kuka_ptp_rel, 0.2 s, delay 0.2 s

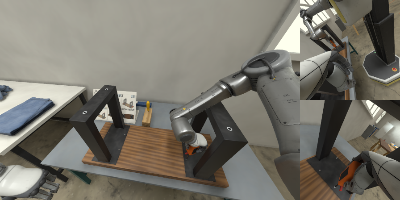R joints 97 48 -118 124 -102 86 2, 417 -250 873, 5 0 -100, 7 -100 0, 36, tips 14 25 134, 26 75 136, 8 79 136, -11 68 130. L joints -29 56 33 131 -75 96 114, 228 362 950, 0 0 -100, -6 100 0, 22, tips 15 -32 134, 26 -70 135, 7 -69 135, -11 -44 71. Torso joints 709. Base. Head -2 37. Camera 139 -1 1421, 79 -3 -61, -4 -100 0

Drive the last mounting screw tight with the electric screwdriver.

R: PTP_REL {A1 1.56, A2 -0.47, A3 1.47, A4 -0.29, A5 2.47, A6 1.05, A7 -0.37}
R: GRIP(20.9)
R: SET_thumb({thumb_x -1.0, thumb_y -0.1, thumb_z 0.6})
R: SET_ring({ring_x 0.0, ring_y 1.9, ring_z 1.2})
L: PTP_REL {A1 -0.25, A2 -0.19, A3 0.19, A4 -0.01, A5 -0.02, A6 0.07, A7 -0.28}
L: GRIP(22.1)
